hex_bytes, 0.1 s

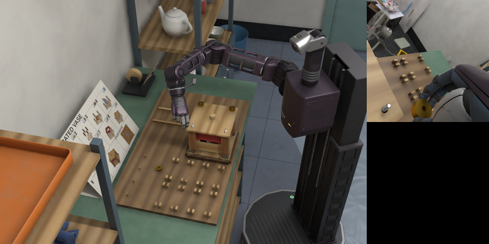R -48 1254 1392, 0 100 -1, 18 -1 -98, 19, tips 12 24 104, 20 56 105, 6 54 105, -8 36 47, -18 35 43. Base. Camera 1468, -3 67 74, 100 4 0

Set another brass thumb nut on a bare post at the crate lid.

8867F87B27F780367AF3C800800800800800800800800800800800800800800800800800800
